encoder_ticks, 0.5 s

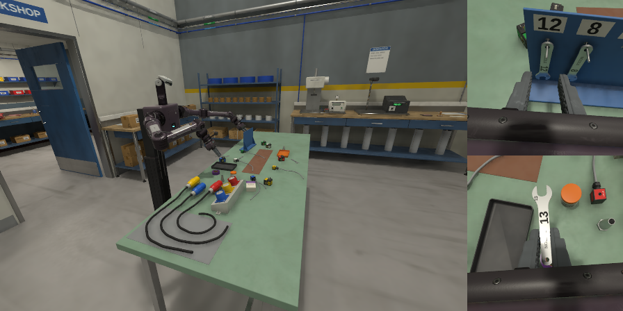R joints 62 51 -60 113 -77 -39 -49, 554 -178 152, 57 6 -82, 10 -100 0, 13. L joints 66 63 -66 42 -44 22 55, 675 576 137, 73 -21 -65, -28 -96 0, 34. Torso joints 768. Base. Camera 930 -1501 652, -18 92 -35, 98 18 -4
2755,2626,1360,3330,1171,1602,1495,13,2803,2761,1302,2530,1543,2293,2676,34,768,0,0,2048

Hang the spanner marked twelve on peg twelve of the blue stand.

2754,2626,1360,3327,1173,1603,1491,0,2636,3020,1340,3004,1663,2180,2553,42,768,0,0,2048
